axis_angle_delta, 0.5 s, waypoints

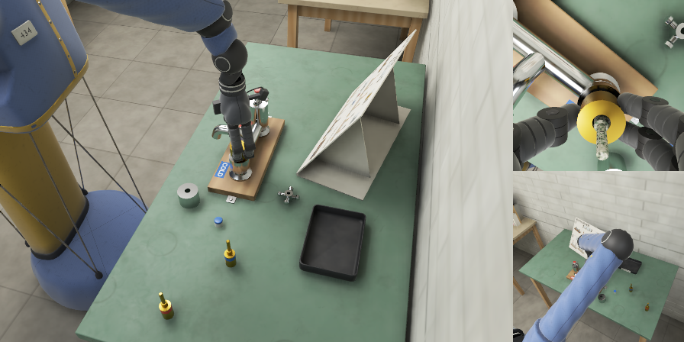R 740 -171 116, 1 0 -100, 49 -87 1, 32, tips 0 -27 176, 15 27 178, -15 27 178. Base. Camera 977 -978 894, -16 67 -72, 98 20 -3

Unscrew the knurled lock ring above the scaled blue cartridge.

rotation: 0.07 -0.02 1.00 7.0; gripper: 1.8; thumb: 0.0 0.5 -0.1; index: 0.0 -0.4 -0.1; middle: 0.0 -0.4 -0.1
base: 0.0 0.1 0.0
